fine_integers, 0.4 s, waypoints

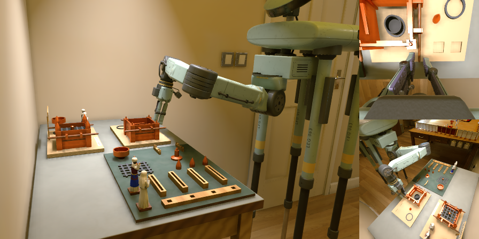R 574 -295 70, 24 -1 -97, -4 -100 0, 20. Base. Camera 1008 834 383, -42 -87 -25, -90 43 3
57427,-29468,7035,31134,-569,3780,1991,0,0,0

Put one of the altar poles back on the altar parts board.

57781,-29534,5441,31121,-515,3765,1991,-33,79,1
